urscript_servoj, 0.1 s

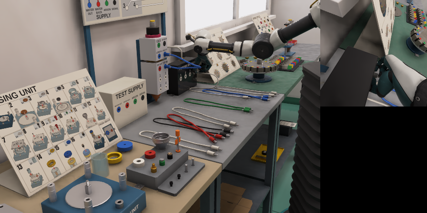R joints 49 27 45 -5 -87 115, 554 -575 75, 41 6 -91, -57 -77 -30, 10, tips 14 29 106, 18 64 107, 7 44 65, -10 42 57, -22 41 51. Torso joints 334. Base. Camera 660 1238 548, 5 -94 -34, -100 -4 -4
servoj([0.8589, 0.4737, 0.7777, -0.0904, -1.5161, 2.0102])
rq_move(228)
set_thumb([0.014, 0.029, 0.106])
set_index([0.018, 0.064, 0.107])
set_middle([0.007, 0.044, 0.065])
set_ring([-0.010, 0.042, 0.057])
set_little([-0.022, 0.041, 0.051])
set_torso([0.334])
set_base([0.000, 0.000, 0.0000])

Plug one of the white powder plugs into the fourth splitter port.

servoj([0.8482, 0.4891, 0.8205, -0.0717, -1.5522, 1.9943])
rq_move(218)
set_thumb([0.016, 0.027, 0.106])
set_index([0.017, 0.068, 0.107])
set_middle([0.007, 0.044, 0.071])
set_ring([-0.010, 0.040, 0.061])
set_little([-0.021, 0.040, 0.054])
set_base([0.000, 0.000, -0.0006])
